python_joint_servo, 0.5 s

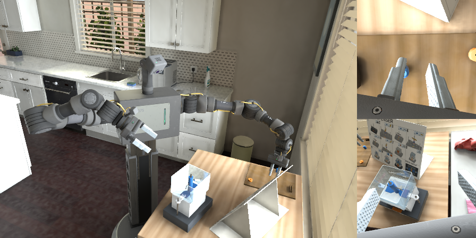R joints 112 49 -75 123 -56 9 -60, 506 -120 490, 41 71 -58, 86 -50 0, 110. L joints 88 69 -109 55 -67 27 -160, 470 658 95, 13 -24 -96, -87 -50 1, 29. Torso joints 817. Base. Camera 1372 -379 1016, -83 36 -42, 38 92 4
right.servo_j([1.963, 0.860, -1.304, 2.140, -0.976, 0.158, -1.051])
right.gripper.move(0.110)
left.servo_j([1.530, 1.205, -1.899, 0.960, -1.169, 0.464, -2.801])
left.gripper.move(0.029)
torso.move(0.817)
base.move(0.000, 0.000, 0.000)

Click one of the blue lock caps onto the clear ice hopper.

right.servo_j([1.966, 0.857, -1.304, 2.136, -0.978, 0.163, -1.051])
left.servo_j([1.487, 1.125, -1.979, 0.742, -1.132, 0.580, -2.878])
torso.move(0.815)
